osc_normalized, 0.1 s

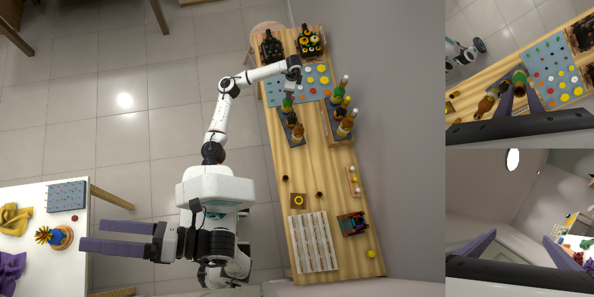R -105 -147 1023, -97 8 24, -20 36 -91, 128. L 403 591 221, 1 0 -100, 24 97 0, 31. Base. Camera 224 -209 1694, -10 33 -94, 99 0 -10

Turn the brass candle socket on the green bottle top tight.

[0.000, 0.000, 0.000, 0.000, 0.000, 0.000, -1.00, 0.000, 0.000, 0.000, 0.000, 0.000, -0.178, 0.99, 0.000, 0.000, 0.000]
